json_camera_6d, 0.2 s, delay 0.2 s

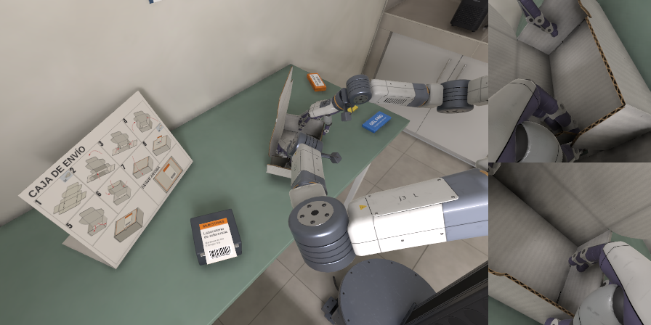R 271 -124 1064, 8 59 80, -94 -23 26, 72, tips 20 18 126, 24 106 124, 7 106 125, -9 40 66, -21 39 59. L 146 8 973, -22 62 75, -11 75 -65, 0, tips 13 -36 123, 21 -48 123, 5 -48 123, -10 -44 55, -22 -42 51. Base. Camera 764, 0 -66 -75
{"right": {"position": [0.271, -0.124, 1.064], "rotation": [-0.337, 0.773, -0.538, -0.938, -0.227, 0.261], "gripper": 0.072, "thumb": [0.020, 0.018, 0.126], "index": [0.024, 0.106, 0.124], "middle": [0.007, 0.106, 0.125], "ring": [-0.009, 0.040, 0.066], "little": [-0.021, 0.039, 0.059]}, "left": {"position": [0.146, 0.008, 0.973], "rotation": [0.968, 0.232, 0.097, -0.114, 0.748, -0.653], "gripper": 0.000, "thumb": [0.013, -0.036, 0.123], "index": [0.021, -0.048, 0.123], "middle": [0.005, -0.048, 0.123], "ring": [-0.010, -0.044, 0.055], "little": [-0.022, -0.042, 0.051]}, "base": [0.000, 0.000, 0.000]}

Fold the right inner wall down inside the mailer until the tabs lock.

{"right": {"position": [0.272, -0.108, 1.090], "rotation": [-0.356, 0.763, -0.540, -0.927, -0.212, 0.311], "gripper": 0.075, "thumb": [0.018, 0.017, 0.122], "index": [0.023, 0.106, 0.124], "middle": [0.000, 0.107, 0.126], "ring": [-0.010, 0.041, 0.066], "little": [-0.021, 0.039, 0.059]}, "left": {"position": [0.141, 0.010, 0.974], "rotation": [0.974, 0.212, 0.081, -0.107, 0.743, -0.661], "gripper": 0.000, "thumb": [0.019, -0.071, 0.106], "index": [0.019, -0.036, 0.117], "middle": [0.005, -0.033, 0.114], "ring": [-0.010, -0.044, 0.055], "little": [-0.022, -0.042, 0.051]}, "base": [0.000, 0.000, 0.000]}
